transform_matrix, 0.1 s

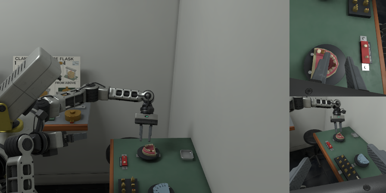R 296 -68 366, 36 85 -39, 90 -20 38, 110. L 501 372 98, 5 -63 -77, -100 -8 0, 30. Camera 647 -926 975, -11 89 -44, 99 14 4
right matrix: -0.248 0.901 0.355 0.296 0.484 -0.202 0.851 -0.068 0.839 0.384 -0.386 0.366; gripper: 0.110
left matrix: 0.061 -0.997 0.047 0.501 -0.772 -0.076 -0.631 0.372 0.632 0.002 -0.775 0.098; gripper: 0.030

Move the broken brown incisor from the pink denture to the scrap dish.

left matrix: 0.060 -0.997 0.047 0.501 -0.773 -0.077 -0.630 0.372 0.632 0.001 -0.775 0.086; gripper: 0.020
